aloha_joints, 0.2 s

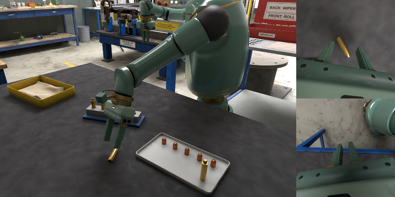R joints 97 59 -69 130 142 -130 49, 420 -239 194, 1 0 -100, -94 35 -1, 16. L joints 27 103 -46 107 76 -60 -92, 401 628 53, 20 41 -89, 70 -70 -17, 59. Torso joints 194. Base. Camera 204 1190 486, 13 -89 -44, -99 -14 0
[0.479, 1.805, -0.808, 1.867, 1.330, -1.042, -1.598, 0.54, 1.686, 1.023, -1.200, 2.269, 2.474, -2.265, 0.847, 0.15, 0.194, 0.000, 0.000, 0.000]

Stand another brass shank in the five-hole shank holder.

[0.472, 1.778, -0.795, 1.904, 1.243, -1.151, -1.338, 0.51, 1.686, 1.023, -1.199, 2.269, 2.474, -2.265, 0.847, 0.15, 0.194, 0.000, 0.000, 0.000]
